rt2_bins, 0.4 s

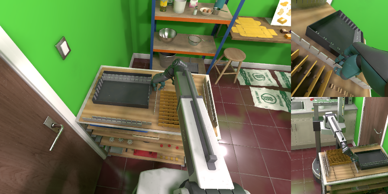R 651 216 928, -1 -1 -100, -3 100 -1, 12, tips 15 34 122, 24 61 123, 6 61 123, -8 32 78, -18 32 70. Base. Head 10 53. Camera 27 185 1669, 59 11 -80, 18 -98 0

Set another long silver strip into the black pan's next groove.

0 128 128 127 128 128 128 232 129 129 128 128 127 128 128 128 128 128 128 128 128 128 128 128 128 128 128 128
